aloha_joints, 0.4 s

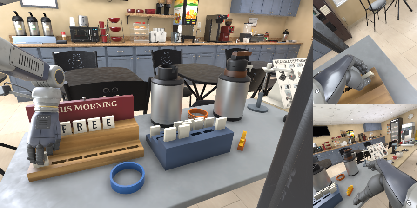R joints 29 -22 46 125 87 -87 -16, 299 -304 1049, 52 62 -58, 85 -45 28, 96, tips 15 -12 123, 21 106 124, 4 106 125, -13 107 122, -28 104 102. L joints 92 69 -118 77 75 -86 -152, 230 505 817, 9 25 -96, 86 47 20, 10, tips 16 -31 124, 24 -56 125, 6 -56 125, -10 -43 56, -22 -41 51. Torso joints 665. Base. Camera -141 107 1173, 91 14 -39, 16 -99 2
[1.603, 1.198, -2.061, 1.351, 1.312, -1.508, -2.653, 0.10, 0.016, -0.031, 0.124, 0.024, -0.056, 0.125, 0.006, -0.056, 0.125, -0.010, -0.043, 0.056, -0.022, -0.041, 0.051, 0.502, -0.378, 0.800, 2.181, 1.520, -1.520, -0.284, 1.00, 0.015, -0.012, 0.123, 0.021, 0.106, 0.124, 0.004, 0.106, 0.125, -0.013, 0.107, 0.122, -0.028, 0.104, 0.102, 0.665, 0.000, 0.000, 0.000]

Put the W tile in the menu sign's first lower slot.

[1.686, 1.272, -2.043, 1.529, 1.304, -1.494, -2.555, 0.28, 0.016, -0.022, 0.124, 0.024, -0.069, 0.125, 0.006, -0.069, 0.125, -0.010, -0.041, 0.060, -0.022, -0.041, 0.054, 0.503, -0.380, 0.797, 2.178, 1.520, -1.518, -0.287, 1.00, 0.015, -0.012, 0.123, 0.021, 0.106, 0.124, 0.004, 0.106, 0.125, -0.013, 0.107, 0.122, -0.028, 0.104, 0.102, 0.666, 0.000, 0.000, 0.000]
